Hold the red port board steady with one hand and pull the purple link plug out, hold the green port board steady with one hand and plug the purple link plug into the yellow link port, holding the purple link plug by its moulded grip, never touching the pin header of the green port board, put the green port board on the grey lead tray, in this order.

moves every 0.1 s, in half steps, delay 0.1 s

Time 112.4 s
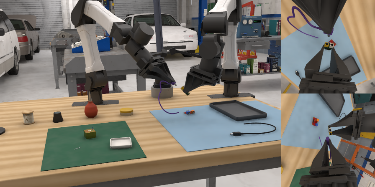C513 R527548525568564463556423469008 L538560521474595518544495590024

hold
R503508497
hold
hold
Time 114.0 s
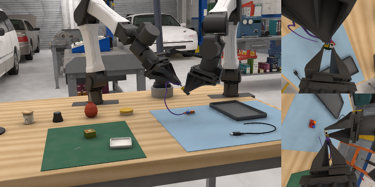C513 R532548523569564466556423470008 L538560521474595518543495590024

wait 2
R504496496497500500500 L503496503
R504498496497498500500 L500494503501498501500
R503498497496496501500 L498494504
R501498499494496500500 L496492504501500504500
R503498500494496500500 L494492503
R503498500496496501500 L493492504501500504500
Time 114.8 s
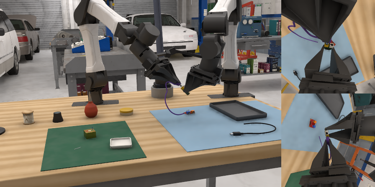C513 R532548523569564466557423472008 L537559521474595518544495590024

L496492501501498504500
hold
L493492504501500504500
L493492504503500506500
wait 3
R502506490503504500500 L480480507502500511500
R504518486507508502500 L468468513503502519500
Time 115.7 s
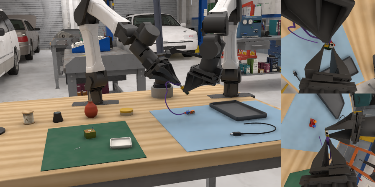C513 R531549523568564465558423472008 L537559521473594519544495590024

R509530489510506505500 L454452517506504527500
R509542492508506509500 L439436525507506537500
R498556489507506510500 L426424529508506544500
R488568484506506513500 L419414533509508549500
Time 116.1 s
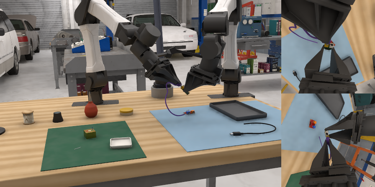C513 R532550523568565466557424469008 L537559522472594519544494590024

R491566484508506517500 L419414533507508550500
R493558490506506522500 L421414531
R492554491503510521500
R489552491499512520500
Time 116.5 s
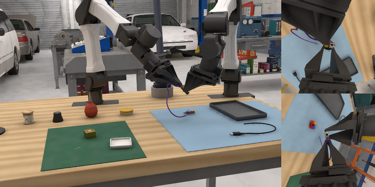C513 R533550522568566468558425468008 L537559522471594520544494590024

R485554489498512515500
R481554488499512511500 L419414533507508550500
R482556486501510513500
R484554485505508517500 L422418530508508547500
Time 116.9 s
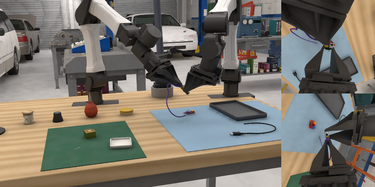C513 R533550522568565466556424469008 L537559522472594520544494590024

R489540488504504513500 L441440521504506534500
R495520491504502507500 L464466508502502520500
R499498493501500501500 L489488499500500506500
R500478494497500497500 L512508492497498494500
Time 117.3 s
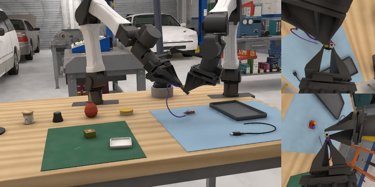C513 R533550522569564467556424469008 L537559521473594519543494590024

R502474496496500496500 L519514491496498490500
R502474496 L522516491498498489500
R502480496 L509506498497500494500
R500488494497500497500 L499498501500502500500
L499496501
R500488494 L500496500500500500500
hold
hold
R500488494499500499514
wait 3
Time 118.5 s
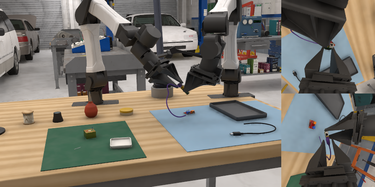C513 R532550522569565467556424468022 L537559521473594519543494590024

R493486501
R480482510500500500500 L499496499
R465474524 L506492497496510504500
R453468537 L519484494490528509500
R446474554 L532476493482550516500
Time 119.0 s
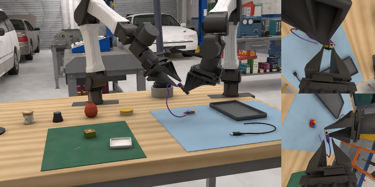C513 R529546523569564466556423468022 L538559521473594519546496589024

R446484565 L544470490475566520500
R450494564503498503500 L552466488471576521500
R459498553 L554464491465582521500
R473502538 L556464493461584522500
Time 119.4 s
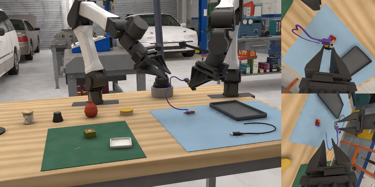C513 R521542533569564466556423469022 L545554520470594515576514564024

R483504523 L556468493458582522500
L556468493458582522500
L554468494456580520500
L555472496456582520500
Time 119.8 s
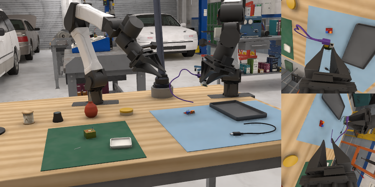C513 R519542536569564467556423469022 L555551519466593511593533516024

L555476496455582519500
L556480493454582515500
L556486490453582513500
L555494496456582510500
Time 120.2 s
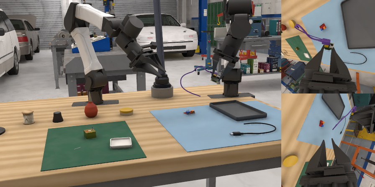C513 R519542536569564467556423469022 L566548517460592503581537454024

L558500502460584509500
L558502504461584508500
L558506504461584508500
L552518501463578507500
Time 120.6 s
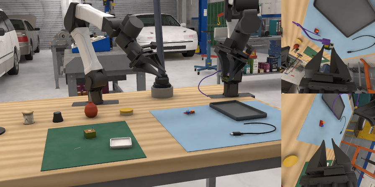C513 R519542536569564467556423469022 L575549516458591502552526418024

L544532495464570505500
L533556492473554506500
L522582494483536505500
L513588499491520502500
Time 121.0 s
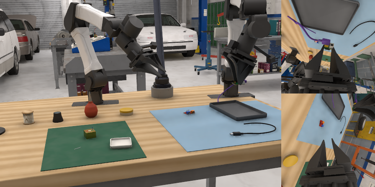C513 R519542536569564467556423469022 L582556515457590502515510402024

L506576500
L503554500
hold
L500520503
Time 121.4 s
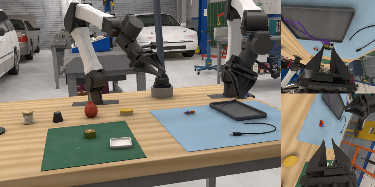C513 R519542536569564467556423469022 L583567515457590501510506401024

hold
hold
hold
L496528501504500499500
L490546498504500496500
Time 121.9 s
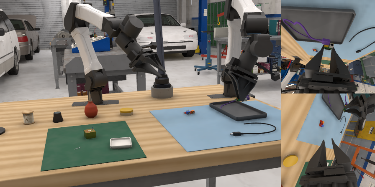C513 R519542536569564467556423469022 L583568515457590502509506401024

L492562497505500493500
L490564498503500494500
L494558500
L499548501
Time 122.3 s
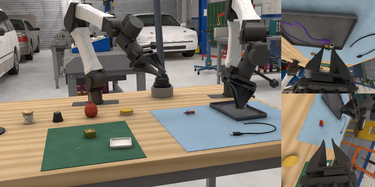C513 R519542536569564467556423469022 L581577514459591503510507401024

L501536504
L500528506
L500522506
hold
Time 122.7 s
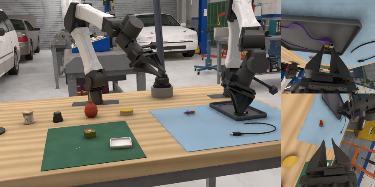C513 R519542536569564467556423469022 L581580514459591502510507401024

hold
L501522507503500497514
hold
L501522501
hold
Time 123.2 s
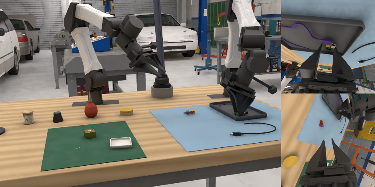C513 R519542536569564467556423469022 L581580515459591503510508401038

L502506496499500499500
L500476492496500498500
L499446490494500500500
L499422487
L498404486
L498398489
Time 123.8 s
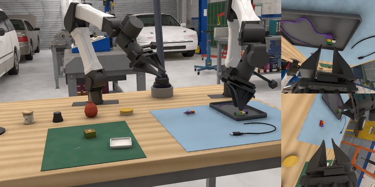C513 R519542536569564467556423469022 L581571514459591503510508401038

L499406493
L499422499
L499446501
L499466501
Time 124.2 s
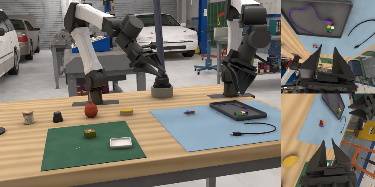C513 R519542536569564467556423469022 L581559514459591502510507401038

hold
hold
hold
hold
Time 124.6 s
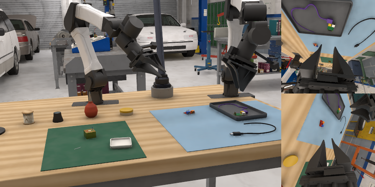C513 R519542536569564467556423469022 L581558514459591502510507401038

hold
hold
hold
hold
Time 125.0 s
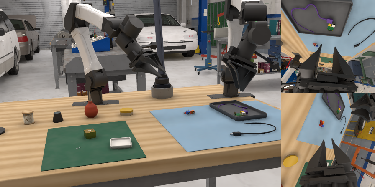C513 R519542536569564467556423469022 L581558514459591502510507401038

hold
hold
hold
hold
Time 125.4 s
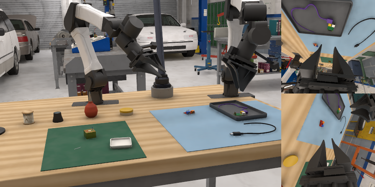C513 R519542536569564467556423469022 L581558514459591502510507401038

done
